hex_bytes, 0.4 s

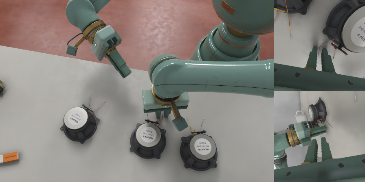R -46 536 358, 58 41 -70, -33 91 26, 11. L 57 616 266, 0 100 1, -100 0 -10, 12. Camera 631, -2 87 49, 100 3 0

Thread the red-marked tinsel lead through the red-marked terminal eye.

800800800800800800E658007FC821800800800EAE
